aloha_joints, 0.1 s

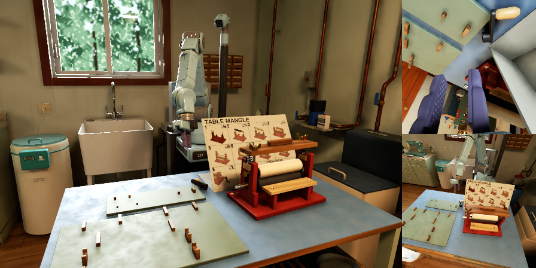R joints 34 23 4 121 30 19 -113, 499 -211 173, 42 -2 -91, -65 69 -32, 26. Torso joints 575. Base. Camera 1434 -497 454, -91 33 -23, 34 94 1
[0.587, 0.396, 0.076, 2.117, 0.523, 0.333, -1.965, 0.36, 0.575, 0.000, 0.000, 0.000]

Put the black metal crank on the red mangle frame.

[0.830, 0.473, 0.325, 2.152, 0.719, 0.215, -2.133, 0.36, 0.575, 0.000, 0.000, 0.000]
